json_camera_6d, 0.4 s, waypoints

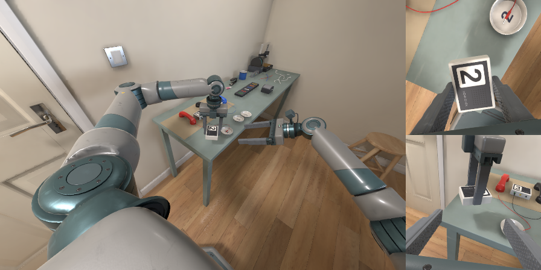R 200 -7 655, -81 6 58, 43 -61 66, 110. L 51 -15 740, 0 74 67, 99 7 -8, 65. Camera 1364, 0 -74 -68
{"right": {"position": [0.200, -0.007, 0.655], "rotation": [-0.397, -0.788, -0.470, 0.430, -0.612, 0.664], "gripper": 0.110}, "left": {"position": [0.051, -0.015, 0.740], "rotation": [0.111, -0.670, 0.734, 0.994, 0.074, -0.083], "gripper": 0.065}}

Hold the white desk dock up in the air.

{"right": {"position": [0.164, -0.006, 0.683], "rotation": [-0.397, -0.789, -0.469, 0.430, -0.612, 0.664], "gripper": 0.110}, "left": {"position": [0.086, -0.004, 0.727], "rotation": [0.400, -0.622, 0.673, 0.916, 0.271, -0.294], "gripper": 0.055}}
